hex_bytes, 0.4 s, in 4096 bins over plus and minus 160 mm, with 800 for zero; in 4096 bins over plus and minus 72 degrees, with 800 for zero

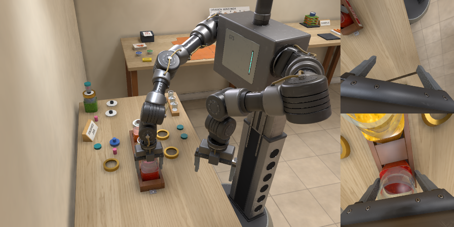R -78 904 897, 0 100 0, 97 0 23, 90. L 162 740 715, 0 100 0, 93 0 -36, 110. Base. Camera 1832, 1 57 82, 100 -1 0

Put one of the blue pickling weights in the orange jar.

82C8094B67FF7FF7F02F5800800800800800800000800800800
